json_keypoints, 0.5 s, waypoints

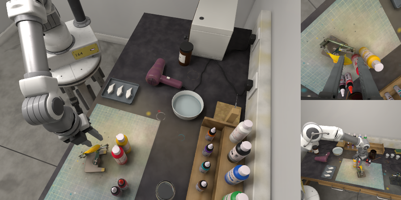R 570 2 145, 0 17 -99, -1 99 17, 29. Camera 862 87 735, -49 21 -84, 45 89 -4
{"arm": {"points": [569.5, -18.6, 262.8, 569.9, -22.7, 140.4, 569.6, 25.7, 148.6]}}

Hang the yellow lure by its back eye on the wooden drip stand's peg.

{"arm": {"points": [526.6, -85.8, 234.1, 548.3, -41.3, 121.6, 580.3, -11.3, 152.4]}}
